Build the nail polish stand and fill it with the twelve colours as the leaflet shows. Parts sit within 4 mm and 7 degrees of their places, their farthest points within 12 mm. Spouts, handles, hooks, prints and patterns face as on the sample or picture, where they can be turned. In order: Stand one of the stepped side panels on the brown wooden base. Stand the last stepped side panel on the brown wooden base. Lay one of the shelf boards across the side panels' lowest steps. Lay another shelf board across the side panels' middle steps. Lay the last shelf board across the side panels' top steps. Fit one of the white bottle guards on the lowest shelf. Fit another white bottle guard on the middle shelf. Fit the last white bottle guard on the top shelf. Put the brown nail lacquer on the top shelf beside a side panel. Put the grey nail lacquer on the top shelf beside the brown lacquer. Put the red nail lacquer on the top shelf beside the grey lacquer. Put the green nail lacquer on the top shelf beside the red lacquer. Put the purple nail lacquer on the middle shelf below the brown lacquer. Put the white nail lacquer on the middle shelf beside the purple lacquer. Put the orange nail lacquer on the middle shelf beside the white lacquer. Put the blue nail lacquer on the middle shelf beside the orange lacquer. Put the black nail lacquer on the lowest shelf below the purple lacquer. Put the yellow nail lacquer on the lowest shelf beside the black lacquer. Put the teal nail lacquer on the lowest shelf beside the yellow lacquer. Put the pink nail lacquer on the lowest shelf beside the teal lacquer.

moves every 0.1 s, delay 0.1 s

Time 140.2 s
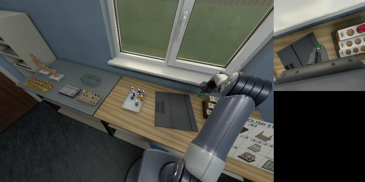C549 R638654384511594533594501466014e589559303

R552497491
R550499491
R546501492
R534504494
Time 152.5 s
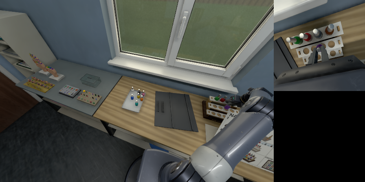C549 R687664359511594533594501466014e614578293

R525499490
R512499495
hold
hold
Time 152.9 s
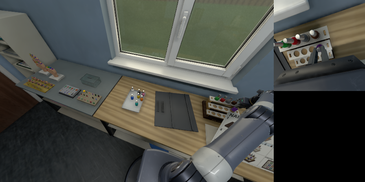C549 R696664356511594533594501466014e620590291

R499498500
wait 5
R498499500
hold
hold
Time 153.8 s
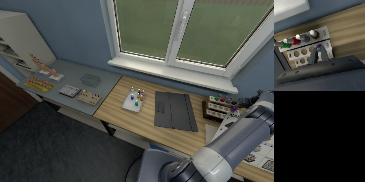C549 R696664356511594533594501466014e620589291

hold
R499504498
R498509498
R499512499
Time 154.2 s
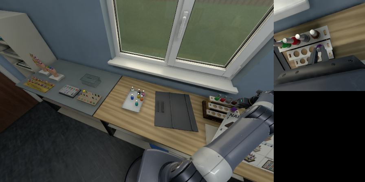C549 R696666356511594533594501466014e620590291

R499509499
R499504499
R499501499500500500514
hold
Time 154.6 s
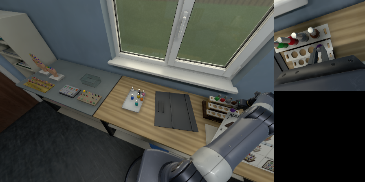C549 R696669356512594533594501466019e621591292

hold
hold
R499497499
R499488499
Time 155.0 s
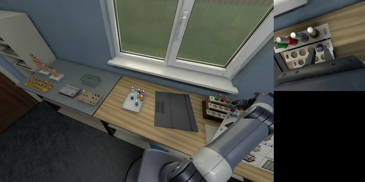C549 R696669356511594533594501466028e621591292

R498478500
R490474503500499500500
R478476507
R463482514500498500500
